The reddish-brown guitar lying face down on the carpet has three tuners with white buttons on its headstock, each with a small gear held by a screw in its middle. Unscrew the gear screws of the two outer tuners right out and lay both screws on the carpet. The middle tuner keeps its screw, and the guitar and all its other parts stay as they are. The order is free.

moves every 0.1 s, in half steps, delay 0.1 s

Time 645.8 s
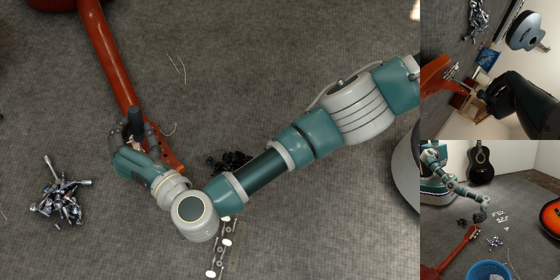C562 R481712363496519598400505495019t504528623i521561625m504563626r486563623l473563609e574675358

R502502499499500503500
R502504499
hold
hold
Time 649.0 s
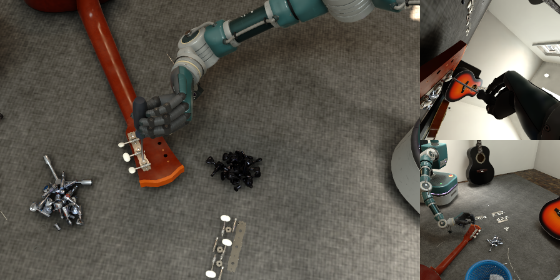C562 R484713367417499445554479419019t503528623i521561625m504563626r486563623l473563609e575667417

hold
hold
R502498499
R502492499
R502488499502508499500
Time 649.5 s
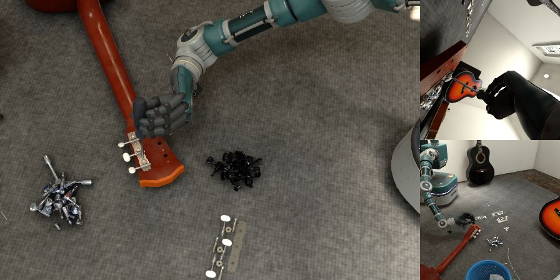C562 R484712367417500445554479419019t504528623i521561625m504563626r486563623l473563609e575667417

R501486497504524498500
R503488494504542495500
R505492488504556491500i499489496r501495499
R506496486503562489500e540498547
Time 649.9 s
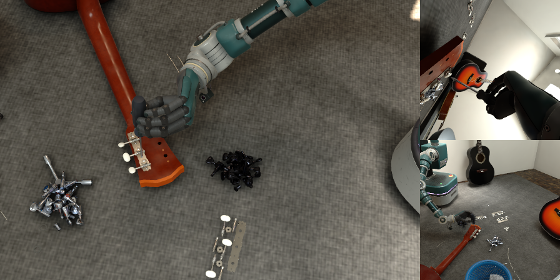C562 R483710367405504469529479407019t504528623i521561625m504563626r486563623l473563609e582662431

R505498488504554491500
R503498489505544493500
R502498487503540494500
R501498488503540494500e555586476
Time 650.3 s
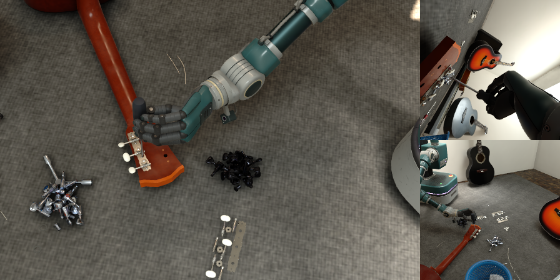C562 R484710365401511507491481402019t504528623i521561625m504563626r487563624l473563609e589669433

R501498493503540494500e549584465
R499496494503538494500
R498496492503538494500
R497498490505540493500
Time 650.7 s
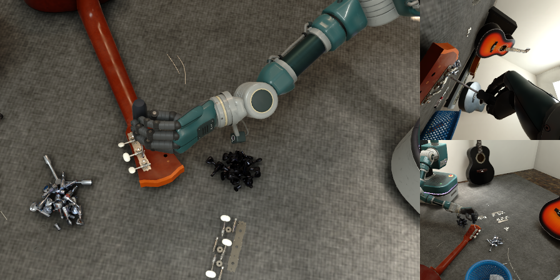C562 R483710365406515530467484407019t504528623i521561625m504563626r487563624l473563609e596682426

R496498488505548493500
R493498486506564490500
R490498485507578487500
R487496484508584485500
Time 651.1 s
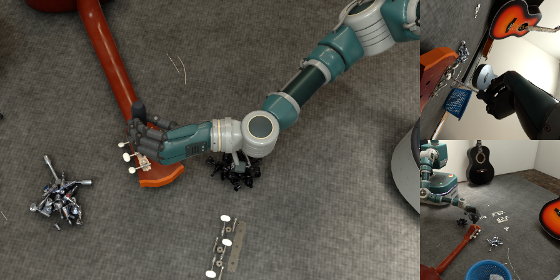C562 R482710364435520573425492435019t504528623i521561625m504563626r487563624l473563609e591690407

R486496487508580485500e448500333
R488496490508570489500e445474348
R487494493507564492500e445452357
R488496495505554493500
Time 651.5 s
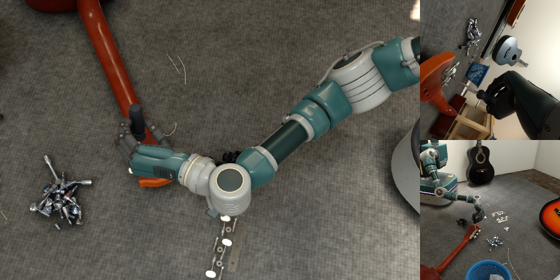C562 R481711363475521595403501474019t504528623i521561625m504563626r487563624l473563609e581686375

R491496496503544494500
R496498500503528496500
hold
R501498502
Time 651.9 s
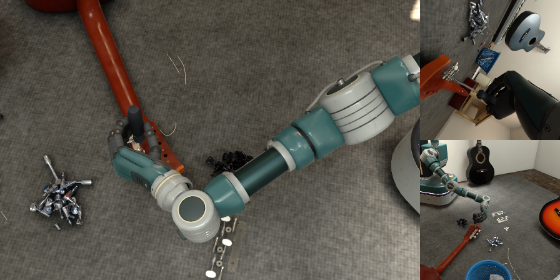C562 R481711363497519598400505496019t504528623i521561625m504563626r487563624l473563609e574675358

Rm500493497r501494498
hold
hold
R501500502
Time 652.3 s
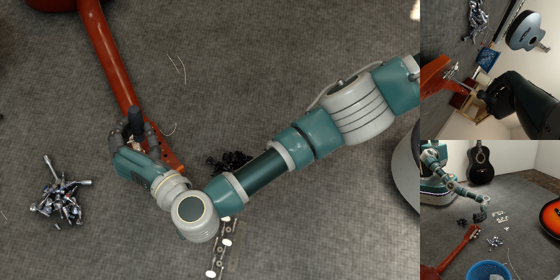C562 R481711363496520598400505495019t504528623i521561625m504563626r487563623l473563609e574676359

R500504500
R502504499
R501502497501500502500
R502504499
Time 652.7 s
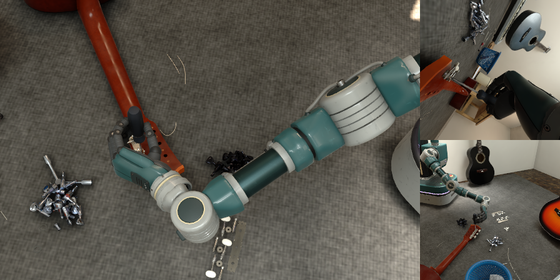C562 R481712363496519598400504495019t504528623i521561625m504563626r487563623l473563609e574675358

R502504499
hold
R503504501
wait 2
R503504501498496501500
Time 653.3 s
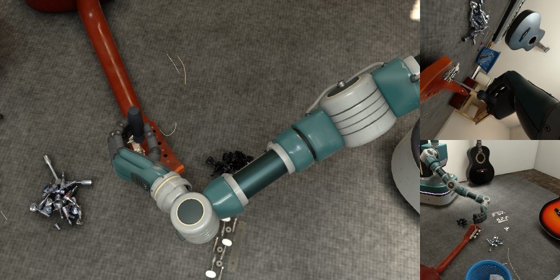C562 R481712363496519598400504495019t503528623i520561625m504563626r487563623l473563609e574675357

R504504500498492501500
R507504501499486503500
R507504501497478504500
R510506502497468504500
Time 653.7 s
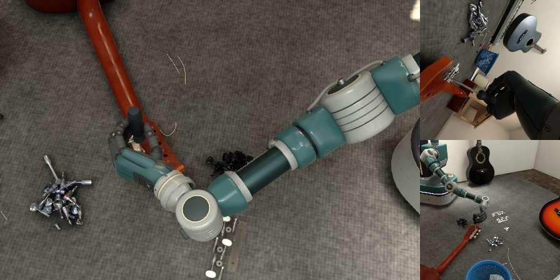C562 R481712363489519597401502488019t503528623i520560625m504563626r487563623l473563609e578682365

R513506502496460505500
R514506504497456506500
R514506504497456506500e533526600
R513506502497458506500
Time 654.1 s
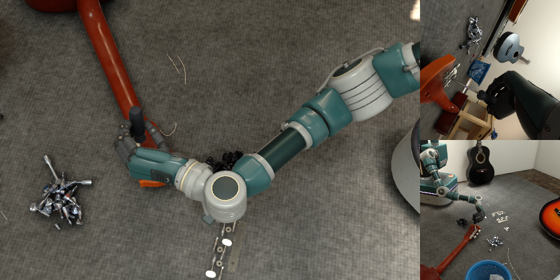C562 R482712363458520588410496457019t503528623i520561625m504563626r487563623l473563609e585691385

R512508505497458506500
R510508506497458506500
R511508508497456506500
R511508508497456506500
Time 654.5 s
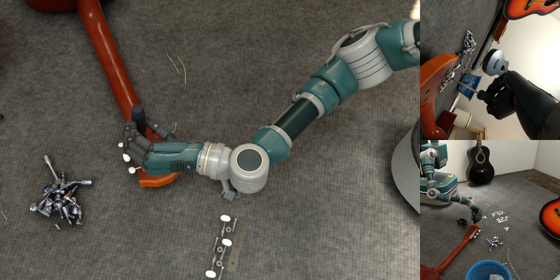C562 R482712363432519571427490433019t502528623i520561625m504563626r487563623l473563609e590690404

R511508508496458505500
R509508504497466504500
R506508503499476503500t507522494
R505508502500486500500
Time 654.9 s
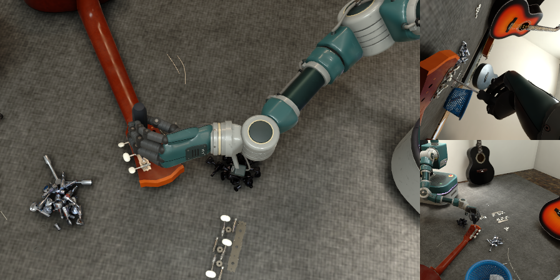C562 R483712364418517554444487418019t503528623i520561625m504563626r487563623l473563609e592686417

hold
hold
R503500501
R503492501501502497500
